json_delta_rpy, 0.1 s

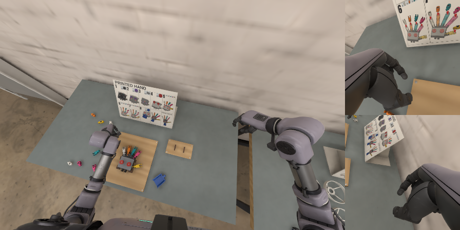R 419 -302 299, 0 0 -100, 71 70 0, 13, tips 15 27 124, 22 66 125, 5 44 74, -11 40 66, -27 38 59. L 364 409 65, -10 -8 -99, -82 -55 12, 17, tips 15 -24 124, 22 -69 126, 5 -43 75, -11 -40 66, -27 -38 60. Base. Camera 218 6 843, 39 4 -92, 11 -99 0

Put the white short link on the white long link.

{"left": {"position": {"x": 8.3, "y": 9.8, "z": 0.4}, "rotation": {"roll": 0.2, "pitch": -0.6, "yaw": 10.2}, "grip": 0.19}}
